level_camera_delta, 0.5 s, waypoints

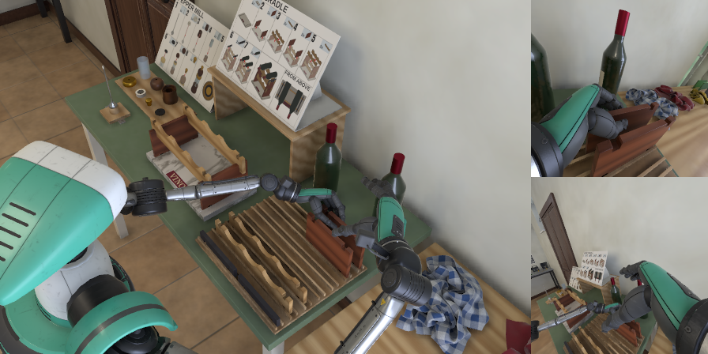R 165 773 683, -52 53 67, 54 -40 74, 96, tips 15 -12 123, 21 106 124, 4 106 125, -13 107 122, -28 104 102. L 194 1139 948, 51 57 -64, -85 19 -50, 7, tips 16 -35 124, 21 -58 126, 4 -55 125, -13 -51 122, -28 -53 109. Base. Camera 2087, 0 71 70, 100 0 0

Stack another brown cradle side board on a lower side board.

R500500500t500500500 L488445509501496500493t501483494i499510496m500505497r500502499l501500499 B500500500
